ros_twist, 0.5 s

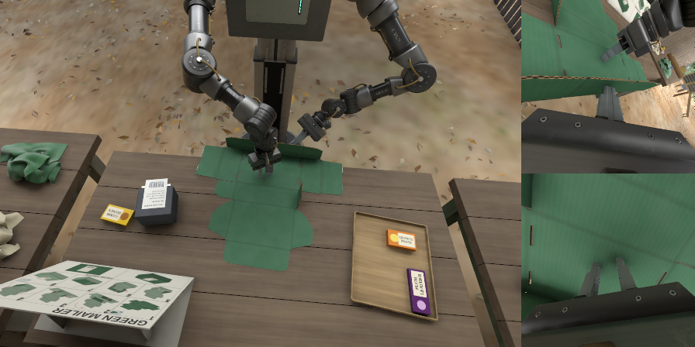R 537 1 816, 10 5 -99, 48 -88 0, 30. L 412 102 860, 58 -69 -44, -47 -72 51, 0. Base. Camera 1091 24 1690, -54 -4 -84, -9 100 1

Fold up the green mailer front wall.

right_twist: {linear: {x: 0.000, y: 0.000, z: 0.000}, angular: {x: 0.00, y: 0.00, z: 0.00}}
right_gripper: {position: 0.030}
left_twist: {linear: {x: -0.049, y: 0.037, z: -0.014}, angular: {x: -0.05, y: -0.03, z: 0.07}}
left_gripper: {position: 0.000}
cmd_vel: {linear: {x: 0.000, y: 0.000}, angular: {z: 0.000}}
